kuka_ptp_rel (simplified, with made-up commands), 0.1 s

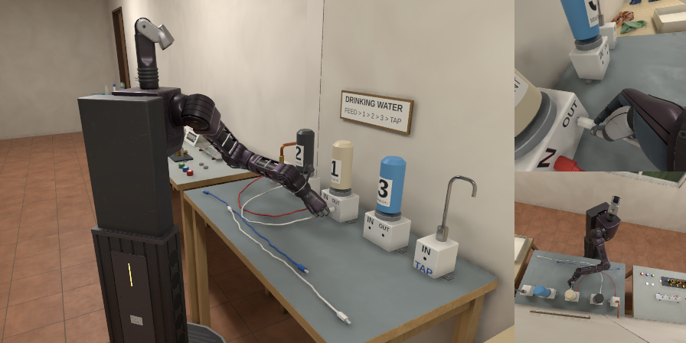R joints 50 1 110 107 -16 -54 28, 254 -571 54, 65 -34 -68, -67 -68 -30, 0, tips 11 32 105, 13 46 106, 5 37 62, -9 34 55, -18 33 50. Torso joints 773. Base. Camera -1042 -719 636, 90 29 -32, 30 -95 -1

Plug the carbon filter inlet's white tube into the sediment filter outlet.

PTP_REL {A1 0.40, A2 0.11, A3 -0.17, A4 -0.54, A5 -0.67, A6 0.51, A7 0.31}
SET_thumb({thumb_x 0.3, thumb_y 4.8, thumb_z -2.4})
SET_index({index_x 0.8, index_y -5.1, index_z -1.9})
SET_ring({ring_x 0.0, ring_y -0.1, ring_z -1.2})
